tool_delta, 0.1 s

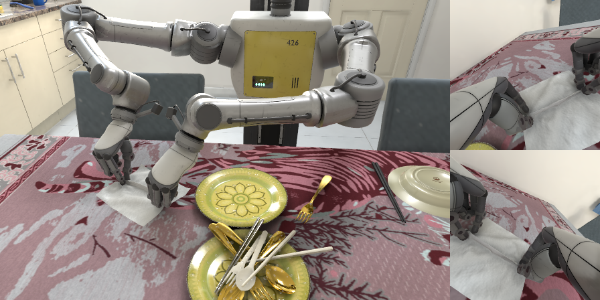R -269 498 668, 10 99 -10, -55 -3 -83, 0, tips 17 41 134, 18 55 136, 7 49 68, -11 47 60. L -151 497 586, -14 98 17, 55 -6 83, 2, tips 16 -38 134, 17 -65 136, 7 -47 80, -11 -44 71. Camera 1264, -1 53 85, 100 1 0

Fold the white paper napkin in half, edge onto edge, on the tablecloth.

R500500503t501515494i502485494m500499500r500500500 L499504504500500500498t500497500i500506500m500499499r500500500
